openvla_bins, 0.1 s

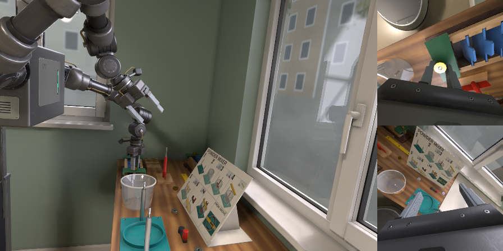R -138 -39 873, 58 71 40, 78 -34 -52, 90. L -291 225 1341, -9 98 16, 35 -12 93, 29. Base. Camera 580, 10 -98 -16

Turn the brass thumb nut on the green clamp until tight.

128 128 128 128 128 128 208 128 128 128 128 131 129 56 128 128 128
